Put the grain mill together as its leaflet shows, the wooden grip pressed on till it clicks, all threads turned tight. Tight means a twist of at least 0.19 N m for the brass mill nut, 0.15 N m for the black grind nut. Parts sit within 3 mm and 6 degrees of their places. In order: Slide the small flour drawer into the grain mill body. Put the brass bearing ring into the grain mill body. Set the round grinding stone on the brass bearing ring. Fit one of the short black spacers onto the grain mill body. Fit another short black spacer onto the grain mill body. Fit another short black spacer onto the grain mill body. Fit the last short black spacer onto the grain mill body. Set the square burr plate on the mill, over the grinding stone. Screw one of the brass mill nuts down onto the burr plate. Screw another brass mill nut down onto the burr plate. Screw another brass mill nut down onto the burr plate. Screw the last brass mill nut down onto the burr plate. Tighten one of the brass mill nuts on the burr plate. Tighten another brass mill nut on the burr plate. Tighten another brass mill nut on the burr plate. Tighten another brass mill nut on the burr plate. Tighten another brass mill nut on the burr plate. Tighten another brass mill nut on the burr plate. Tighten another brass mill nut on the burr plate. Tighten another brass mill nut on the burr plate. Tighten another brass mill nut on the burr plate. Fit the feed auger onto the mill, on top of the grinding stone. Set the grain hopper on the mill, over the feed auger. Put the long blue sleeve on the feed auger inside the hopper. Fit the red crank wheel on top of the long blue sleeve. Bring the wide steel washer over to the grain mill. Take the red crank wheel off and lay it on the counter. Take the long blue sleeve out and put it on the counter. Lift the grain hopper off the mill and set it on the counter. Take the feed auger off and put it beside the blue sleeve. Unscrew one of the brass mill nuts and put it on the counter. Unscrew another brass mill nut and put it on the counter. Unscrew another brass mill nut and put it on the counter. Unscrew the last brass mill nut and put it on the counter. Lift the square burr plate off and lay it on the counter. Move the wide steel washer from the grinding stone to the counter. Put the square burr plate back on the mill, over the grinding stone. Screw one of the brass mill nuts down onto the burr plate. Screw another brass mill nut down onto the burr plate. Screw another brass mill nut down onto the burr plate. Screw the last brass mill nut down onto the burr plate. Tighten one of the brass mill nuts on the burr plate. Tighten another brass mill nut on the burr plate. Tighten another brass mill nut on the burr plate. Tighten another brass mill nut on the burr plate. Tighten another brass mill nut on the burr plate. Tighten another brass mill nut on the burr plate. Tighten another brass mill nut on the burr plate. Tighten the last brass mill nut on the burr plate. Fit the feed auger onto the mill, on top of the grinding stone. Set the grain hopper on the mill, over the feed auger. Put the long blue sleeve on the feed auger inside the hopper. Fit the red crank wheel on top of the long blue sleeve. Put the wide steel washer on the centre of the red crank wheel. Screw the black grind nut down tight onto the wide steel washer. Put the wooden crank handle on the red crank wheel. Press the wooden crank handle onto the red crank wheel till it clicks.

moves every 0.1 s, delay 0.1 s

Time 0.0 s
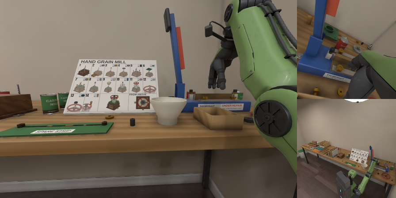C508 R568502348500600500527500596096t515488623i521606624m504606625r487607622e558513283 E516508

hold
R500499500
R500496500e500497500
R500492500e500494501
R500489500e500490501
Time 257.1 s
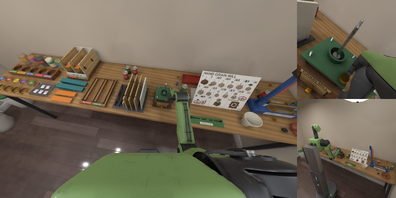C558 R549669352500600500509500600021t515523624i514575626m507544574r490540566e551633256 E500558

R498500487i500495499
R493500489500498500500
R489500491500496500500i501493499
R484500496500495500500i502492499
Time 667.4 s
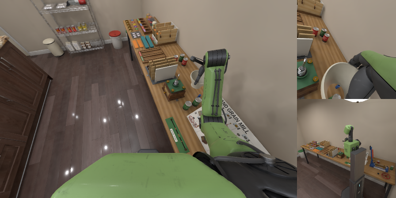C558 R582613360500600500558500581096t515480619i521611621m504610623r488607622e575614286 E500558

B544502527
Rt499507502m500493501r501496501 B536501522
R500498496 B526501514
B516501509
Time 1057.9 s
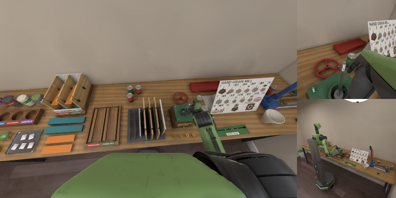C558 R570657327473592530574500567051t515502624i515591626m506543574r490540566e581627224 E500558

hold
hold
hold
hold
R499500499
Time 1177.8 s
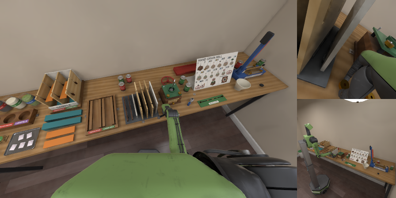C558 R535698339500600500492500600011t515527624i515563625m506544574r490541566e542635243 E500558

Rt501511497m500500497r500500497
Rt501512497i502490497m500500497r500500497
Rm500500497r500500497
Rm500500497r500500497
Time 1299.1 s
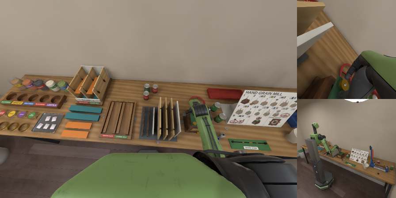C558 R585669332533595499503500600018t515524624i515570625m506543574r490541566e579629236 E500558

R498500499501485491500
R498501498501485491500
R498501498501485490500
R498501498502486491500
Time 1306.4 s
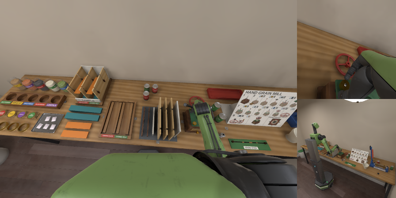C558 R585669332500600500556500583014t515526625i515567626m507544574r490540566e581628238 E500558

Rt500505500i500495500
Rt500502499i500498499
Rt500507498i501492498m500500499r500500499
Rt501513496i502487496m500500497r500500497
Rt501516495i502485495
Rm500500497r500500497
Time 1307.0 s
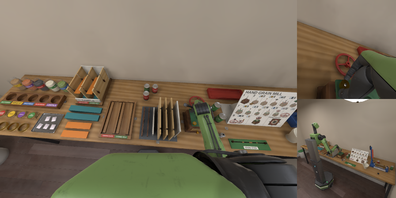C558 R585669332500600500556500583010t516529624i515563625m507544573r490540565e581628238 E500558

Rt500516495i502485495m500500497r500500497
Rt500516495m500500497
Rt500517495i503484495m500500497r500500497
Rm500500497
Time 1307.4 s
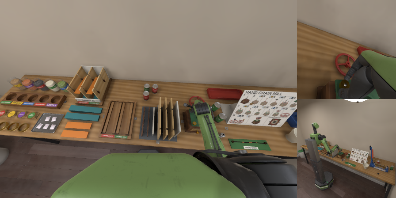C558 R585669332500600500556500583009t516529624i515563625m507544569r490540561e581628238 E500558

Rm500500497r500501497
Rm500500497
Rm500500497r500501498
hold
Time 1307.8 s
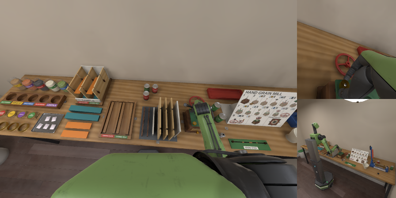C558 R585669332500600500556500583009t516529624i516563625m507544565r490541557e581628238 E500558

Rm500501498r500501499
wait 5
Rt501514496i502487496m500500501r500500501
Rt500499500i500501500m500500502r500499502
Rt499495500i500505500m500500503
Rt495496500i505504500r500499502
Rt489500500i510500500m500500502r500500502
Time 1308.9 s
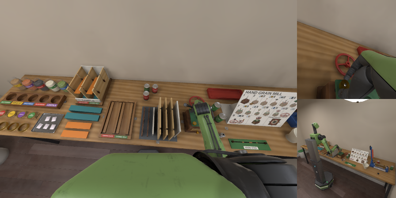C558 R585669332500600500556500583013t516527624i516565625m507545564r490541558e581628238 E500558

Rt486505500i514495500m500499502r500500502
Rt488507500i511493500r500500502
Rt497510500i504491499m500500502
Rt507514499i495487497r500500501
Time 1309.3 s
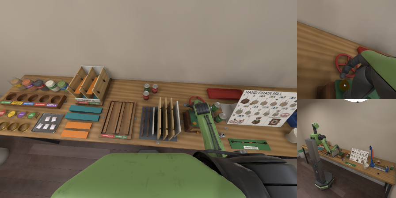C558 R585669332500600500556500583009t502529624i530563626m507544567r490541560e581628238 E500558

Rt513517497i491483494r500500501
Rt515512498i492487495
Rt515511498i493488495
Rt514512497i493488495m500500501
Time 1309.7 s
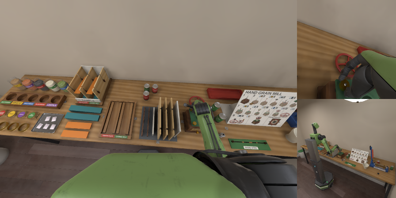C558 R585669332500600500556500583001t504534625i528556625m507545568r490541561e581628238 E500558

Rt513514496
Rt513515495i494487494r500500501
Rt514516494i494487494
Rt514518493i494487493
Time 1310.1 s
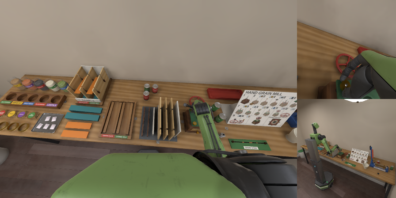C558 R585669332500600500555500583005t507531625i525557625m507545569r490541562e581628238 E500558

Ri495485493
Ri497484494
Rt507499500i496502500
Rt507497500i497505500
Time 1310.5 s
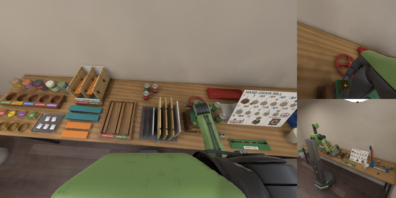C558 R585669332500600500555500583009t510529624i518561625m507545569r490541562e581628238 E500558

Rt508496500i498506500
Rt500497500i502503500
Rt492499500i509500500
Rt485504500i513496500
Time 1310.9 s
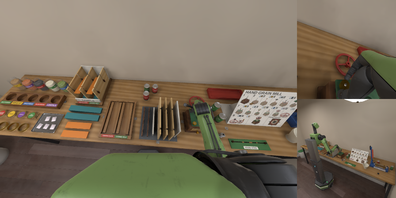C558 R585669332500600500556500583016t517525624i515567625m507545569r490541562e581628238 E500558

Rt485507500i514493500
Rt492509500i507492500
Rt503512499i499489498
Rt511516498i492484495
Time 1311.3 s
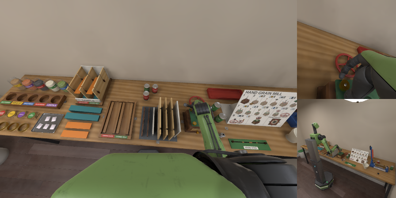C558 R585669332500600500556500583005t501532625i531560626m507545569r490541562e581628238 E500558

Rt513517497i491484494
Rt515511498i493488495
hold
Rt515513496i494488494
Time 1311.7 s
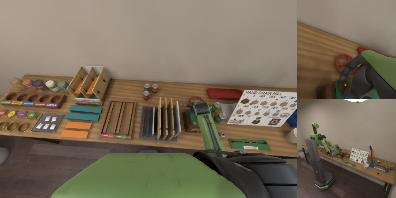C558 R585669332500600500556500583002t504534625i527556625m507545569r490541562e581628238 E500558

Ri493488494
Rt513516494
Rt513517494i494486494
hold
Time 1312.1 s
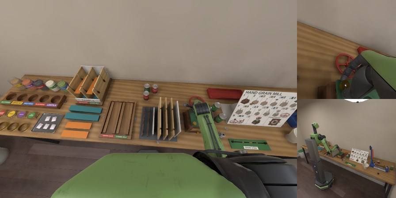C558 R585669332500600500556500583006t508531625i523559625m507545569r490541562e581628238 E500558

Rt513519494i497484494
hold
Rt508514496i499489496
Rt508502499i499499499
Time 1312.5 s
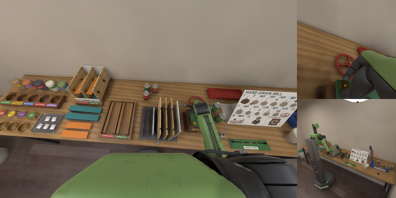C558 R585669332500600500555500583008t509530624i518561626m507545569r490541562e581628238 E500558

Rt508495500i498506500
hold
Rt503497500
hold
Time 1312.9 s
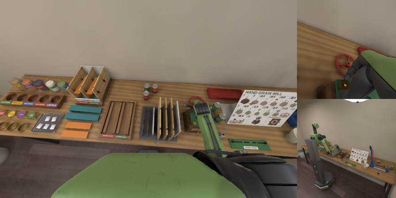C558 R585669332500600500556500583016t516525624i516567626m507545569r490541562e581628238 E500558

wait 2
Rm500500502r500500502
Rt499501500i499501500m499499504r500499503
Rr500499503
Rt499498500i499503500m500499503
R500499500i500503500
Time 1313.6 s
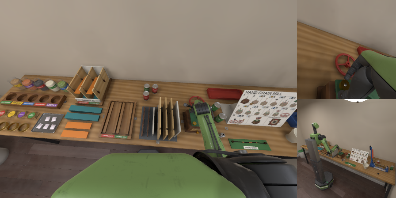C558 R585669332500600500556500583016t515525624i515568626m506544573r490540566e581628238 E500558

R500498500m500500501
R500497500500501500500
R500492500500502500500
R500481500500504500500
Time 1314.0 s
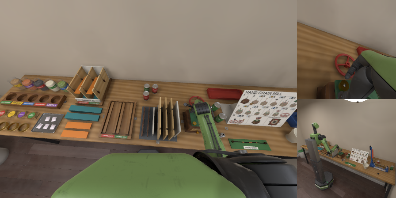C558 R585668332500600500557500583019t515523624i515571626m506544574r490540566e581628238 E500558

R497470497500505500500
R491462491500504500500
R486460486500503500500
R484464483
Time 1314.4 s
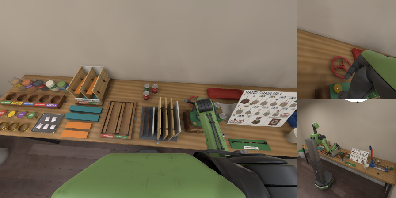C558 R583655330500600500561500579020t515523624i515571626m506544574r490540566e583627240 E500558

R487474485
R493488492
hold
hold
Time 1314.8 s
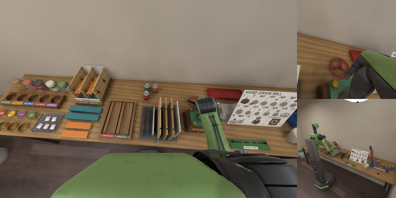C558 R579646325500600500562500579020t515523624i515571626m506544574r490540566e584627240 E500558

hold
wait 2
R499500500
hold
hold
